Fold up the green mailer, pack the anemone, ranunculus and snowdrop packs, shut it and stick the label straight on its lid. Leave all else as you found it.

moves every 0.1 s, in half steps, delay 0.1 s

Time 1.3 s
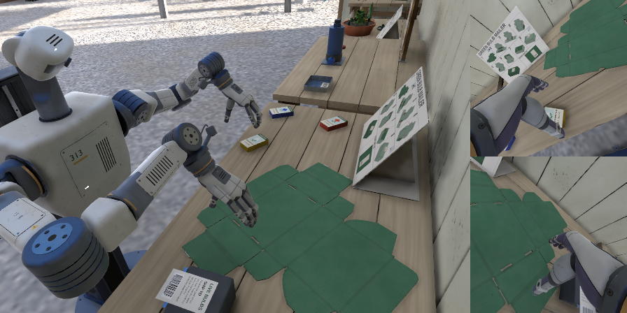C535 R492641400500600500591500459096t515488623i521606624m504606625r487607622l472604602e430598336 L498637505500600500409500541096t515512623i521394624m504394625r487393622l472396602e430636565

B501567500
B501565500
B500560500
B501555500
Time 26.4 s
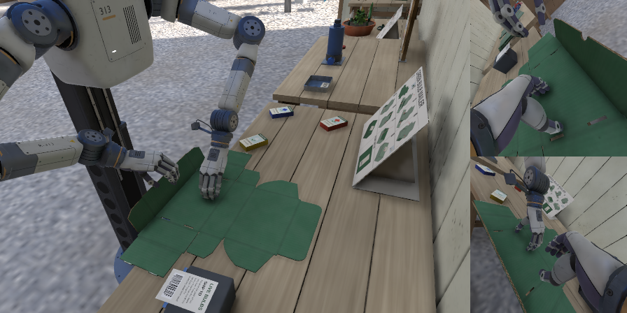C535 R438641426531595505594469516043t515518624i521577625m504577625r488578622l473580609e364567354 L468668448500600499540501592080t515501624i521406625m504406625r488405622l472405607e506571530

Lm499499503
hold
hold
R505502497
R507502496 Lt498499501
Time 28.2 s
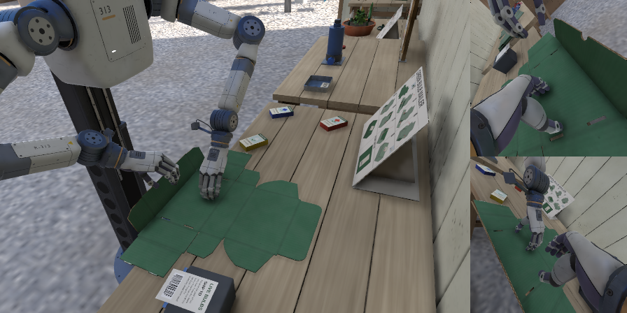C535 R438641426531595505594469516044t515517624i521577625m504577625r488578622l473580609e353571359 L468668448500600499540501592080t515500625i521406625m504405625r488405622l472405607e506570530

Re463514524
Re465514525 Lm500499502
Re465516529
Re462518530
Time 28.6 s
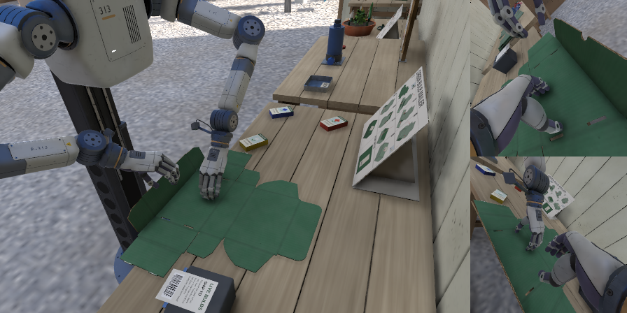C535 R438641426531595505594469516044t515517624i521577625m504577625r488578622l473580609e346574364 L468668448500600499540501592080t515500625i521406625m504406625r488405622l472405607e506570530

Re462516532 Lt498500499
Re463518536
Re462518538
Re464518541 Lt498500500
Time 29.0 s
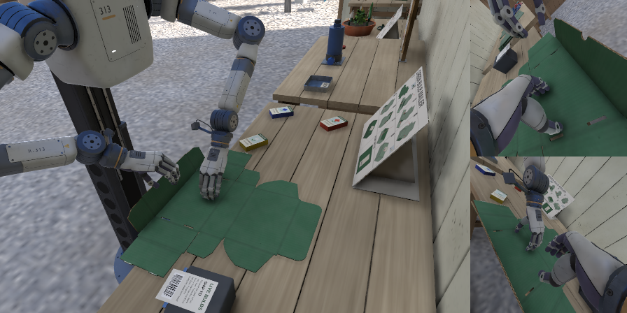C535 R438641426531595505594469516044t515517624i521577625m504577625r488578622l473580609e339577371 L468668448500600499540501592080t515501624i521406625m504405625r488405622l472405607e506571530

Re466518541
Re467518544
Re469518546
Re471518547
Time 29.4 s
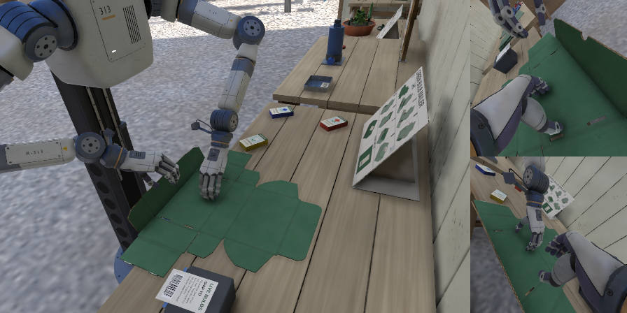C535 R438641426531595505594469516044t515517624i521577625m504577625r488578622l473580609e332581379 L468668448500600499540501592080t515501624i521406625m504405625r488405622l472405607e506571530

Re473518547
Re474516547 Lm500499503
Re476516550 Lt498500501
Re478516550
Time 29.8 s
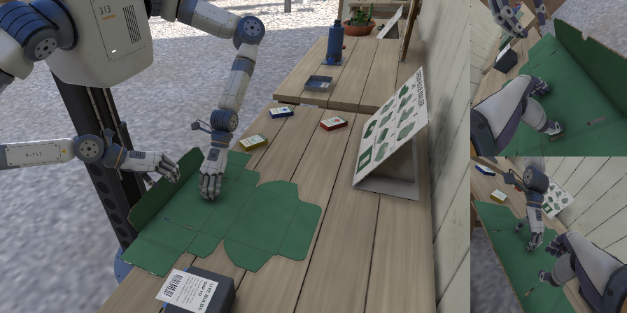C535 R438641426531595505594469516044t515517624i521577625m504577625r488578622l473580609e327584389 L468668448500600498540501592080t515501624i521406625m504406625r488405622l472405607e506570530

Re480516551
Re482516549 Lm499498502
R506502493497496503500t500497500i500503500m500503500r500502500l499502500e496514524 L504520509t499500500i500501501m499499501
R511506480494482517500e535504449 L501498506t500495501i500504501m500501500
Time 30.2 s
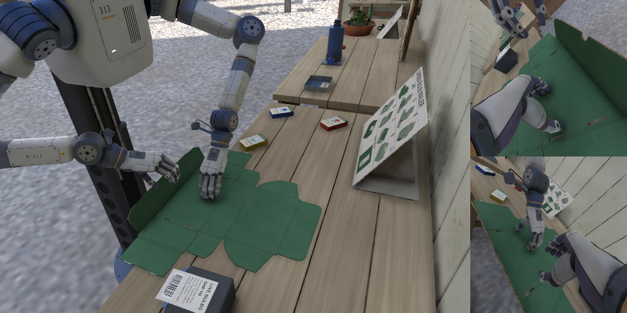C535 R438642426530595505594470517045t515517624i521577625m504577625r488578622l473580609e324587397 L468668449500600499540501592079t515500625i521406625m504405626r488405622l472405607e506571530

R518508465489468528500l500502500e582488378 L488478506509500498500t500489501i500507501m500504500
R524512452485458540500e616472346 L462468512512500494500t501482500i500510500m501507499
R523514444482452541500e627466363 L439472525512500493500t501481499i500509500m500506499
R528514433483446537500e624464391 L424482536511500490500t500511498i500493499m500497500
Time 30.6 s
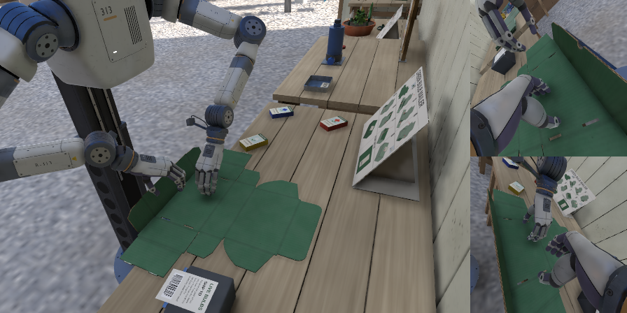C535 R442644417506600500590494543050t515515624i521579625m504579625r488579622l473582609e344584372 L462664451503600505539494592055t515483626i521416626m504411625r488405622l472405607e505572533

R539514423489444528500e606472424 L428490536511500490500
R552512409502448511500e579478451 L442502529508500492500
R560514403514454495500e556488472 L461514519506500493500
R561518399521462480500e542504489 L479522510t500502500
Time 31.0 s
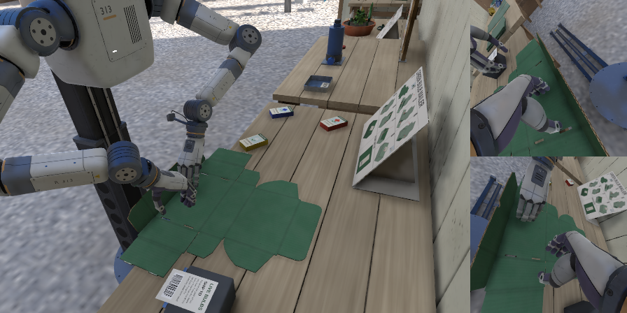C535 R450647400497600498569504572050t515515624i521579625m504579625r488579622l473582609e361579360 L450663458509599511539486591079t515500624i521406625m504406625r488405622l472405607e501580535

R557520407529472472500e531526509 L491520504499500496500
R547528423537492464500 L495518503494500488500
R534536442545508459500 L495512503490500481500
R524548460546520460500 L495510503489500479500
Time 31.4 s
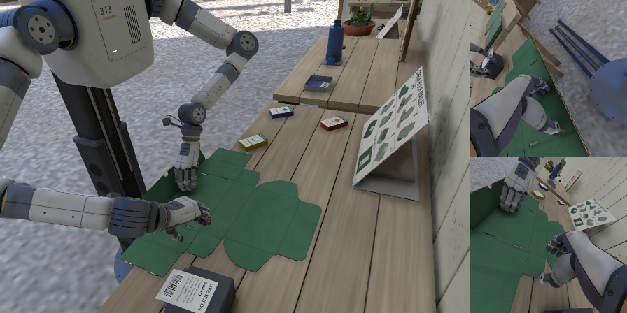C535 R461652385518596523559471575050t515515624i521579625m504579625r488579622l473582609e365587365 L449667458516598508538487592079t515501624i521407625m504406625r488405622l472405607e498584537

R523552473542522463500 L495510503489500477500
R522548487529516472500 L495512503489500475500i500499500
R519536496517510481500 L498510501490500479500
R512520501 L500508502495500486500i501498500
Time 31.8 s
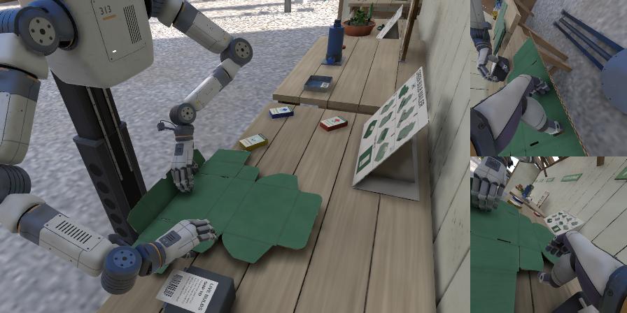C535 R466660382540582540558443558050t515515624i521579625m504579625r488579622l473582609e369599376 L448668458531595500536488593079t515501624i521407625m504406625r488405622l472405607e492591541

hold
Li500498500
hold
hold
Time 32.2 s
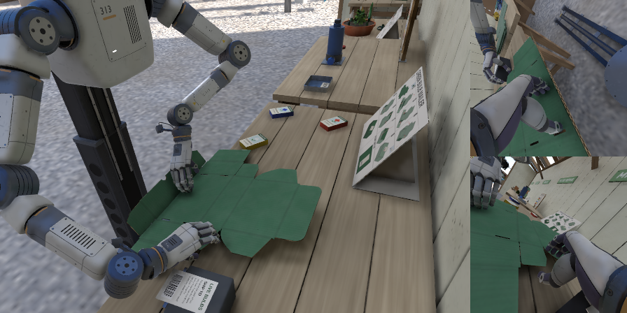C535 R467661382541582540558443558050t515515624i521579625m504579625r488579622l473582609e370600377 L448668459533594499536488593080t515501624i521406626m504406625r488405622l472405607e492592541

hold
hold
R498500501
hold
hold
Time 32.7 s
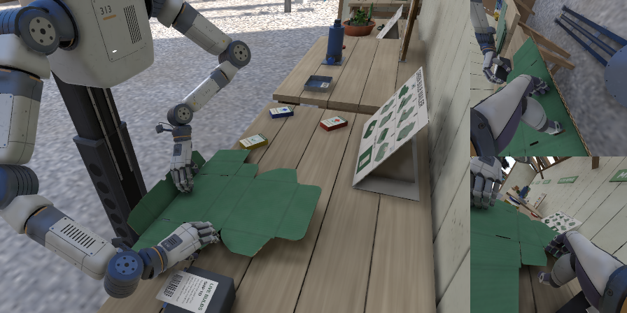C535 R466661382541582540558443558050t515515624i521579625m504579625r488579622l473582609e369600377 L448668459533594499536488593080t515501624i521406626m504406625r488405622l472405607e492592541

hold
R504510507
R509518514
R514516526
R515506532
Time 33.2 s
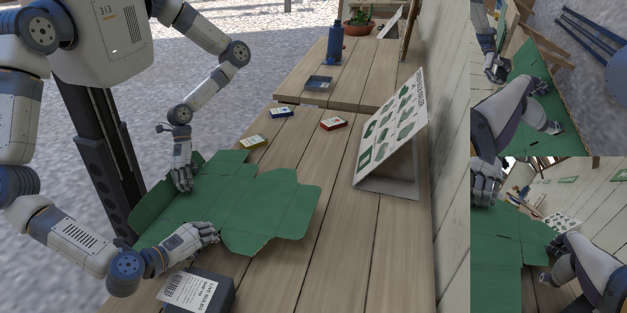C535 R467663384541582540558443558050t515515624i521579625m504579625r488579622l473582609e371602379 L448668459533594499536488593080t515501624i521406626m504406625r488405622l472405607e492592541

R512500526 Li499498499
R507500514 L505500497500500502500
L525488489495502511500e524472504
Rt501501501 L552476479492504519500e543446508
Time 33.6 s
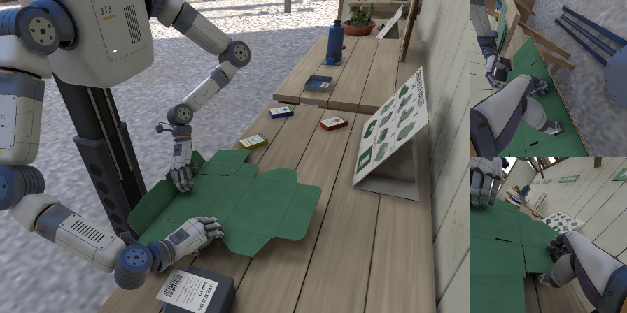C535 R469663389541582540558443558051t514514624i521579625m504579625r488579622l473582609e371603380 L449668458532595499536489593080t515501624i520405625m504406625r488405622l472405607e493590541

L573474470495504521500i500500501
L578484465503502521500i501501501
L559510467509502531500
R500500500501500502500r500497500l500496500 L537532476513502540500
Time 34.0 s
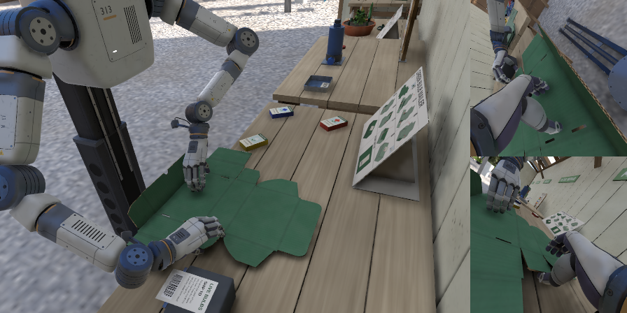C535 R469663389541582540558443558050t515514625i521579625m504579625r488579622l473582609e371603380 L462664453518598497539496592080t515501624i521405626m504406625r488405622l472405607e503576536

R506494512499494514500t500508499i500496500m500498500r500495500l500494500 L524542495509500531500i500501500
R513486522496486528500t501518497i500491499m500496499 L520536511
R518480527492480543500t502530493i499485498m500493499 L513534522m499498501
R521480523491474555500t503529491i499486497m500493498e571458445 Lm498498501
